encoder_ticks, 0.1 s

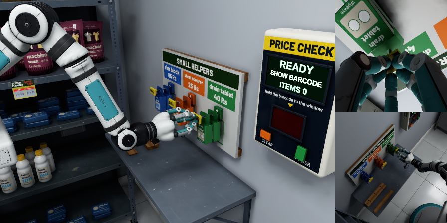R joints 34 44 112 -28 -69 11, 701 -303 250, 99 -15 0, 0 -1 100, 14, tips 0 -15 146, 14 -4 147, 9 12 147, -9 12 147, -14 -4 147. Torso joints 735. Base. Camera 118 -956 663, 54 74 -40, 80 -60 -3
2437,2554,3322,1732,1263,2175,14,0,-15,146,14,-4,147,9,12,147,-9,12,147,-14,-4,147,735,0,0,2048

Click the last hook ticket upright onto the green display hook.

2438,2553,3324,1732,1263,2175,13,0,-15,147,14,-5,146,9,11,146,-9,11,147,-14,-5,147,735,-1,0,2048
